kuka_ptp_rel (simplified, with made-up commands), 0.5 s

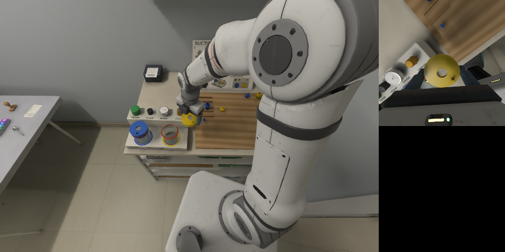R joints -46 17 120 -1 43 62, 362 306 171, 0 -1 -100, -28 -96 1, 85. Torso joints 530. Base. Head 20 57. Camera -11 174 717, 51 19 -84, 35 -94 0

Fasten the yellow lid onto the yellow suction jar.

PTP_REL {A1 -11.76, A2 1.62, A3 -2.99, A4 -0.30, A5 1.41, A6 31.08}
GRIP(75.7)
